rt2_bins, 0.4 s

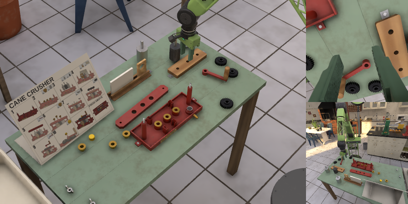R 817 -33 187, 0 0 -100, 87 -49 -1, 44. Base. Camera 383 1374 1499, 26 -62 -74, -92 -40 1

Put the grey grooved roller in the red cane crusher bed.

0 165 61 138 128 128 88 147 128 128 128
